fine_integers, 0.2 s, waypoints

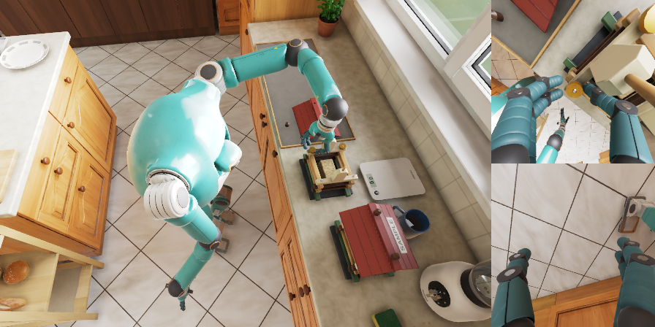R 3 -435 414, 1 0 -100, 0 100 0, 126, tips 0 -75 146, 12 74 147, -12 74 147. L 457 108 1025, -7 4 -100, 85 -52 -8, 30, tips 0 24 146, 12 -23 146, -12 -23 146. Base. Camera 307 -484 1866, -9 49 -86, 98 18 0
255,-43538,41383,76,31360,76,12610,0,-7492,14557,1151,7369,14672,-1152,7368,14672,45725,10784,102458,-26818,-15043,700,3027,0,2417,14580,1151,-2331,14619,-1152,-2310,14633,0,0,0

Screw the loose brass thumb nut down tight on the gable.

248,-43549,41382,76,31360,77,12610,0,-7487,14560,1151,7360,14675,-1152,7360,14675,45648,10783,102464,-25552,-17190,791,3030,0,2405,14588,1151,-2283,14608,-1151,-2294,14625,-14,9,0
